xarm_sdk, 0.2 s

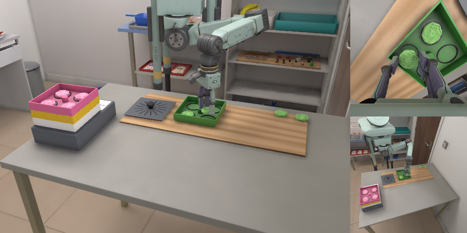R 602 171 73, 0 0 -100, -83 -56 0, 49. Base. Camera 1719 247 656, -86 -16 -49, -17 99 -2
arm.set_servo_cartesian([602.2, 171.2, 72.8, 179.9, 0.2, -56.3])
arm.set_gripper_position(344)
base.move(0.0, 0.0, 0.0)

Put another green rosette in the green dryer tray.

arm.set_servo_cartesian([601.4, 171.4, 54.4, 179.9, 0.2, -56.3])
arm.set_gripper_position(333)
base.move(-0.1, 0.2, 0.0)
